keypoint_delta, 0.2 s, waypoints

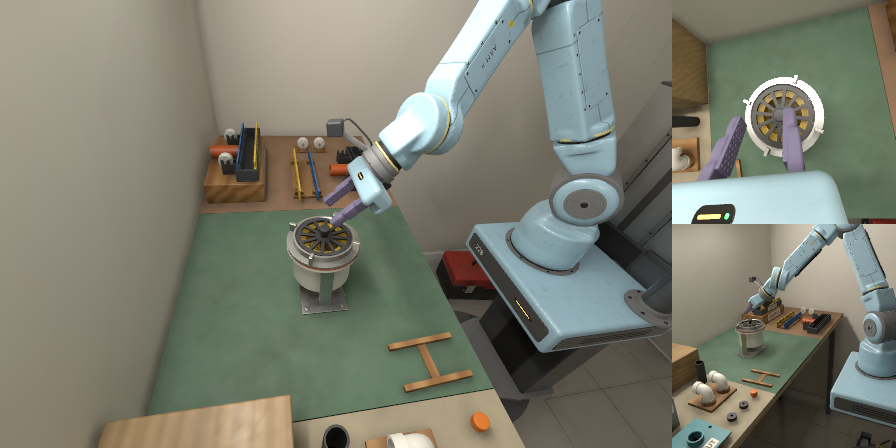R 19 308 418, -71 69 -14, -21 -1 98, 45. Camera 513, 5 65 76, 100 -8 0

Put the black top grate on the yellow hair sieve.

R519475504506500473495499526
